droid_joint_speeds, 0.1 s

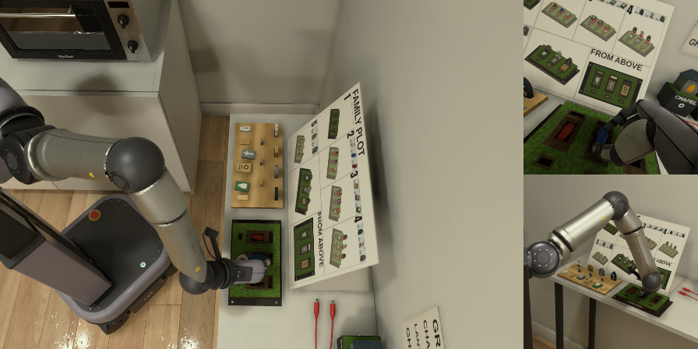R joints 146 51 -68 104 -67 53 76, 262 -569 41, 47 23 -85, 50 -87 4, 15, tips 13 20 105, 13 57 105, 5 38 53, -8 36 47. Torso joints 762. Base. Camera 65 -764 1065, 32 30 -90, 68 -74 0

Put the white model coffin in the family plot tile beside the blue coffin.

[-0.07, 0.20, 0.08, -0.22, -0.16, 0.10, -0.12, 0.99, 0.000, 0.000, 0.000, 0.000, 0.000, 0.000, 0.000, 0.000, 0.000, 0.000, 0.000, 0.000, 0.000, 0.000, 0.000, 0.00]
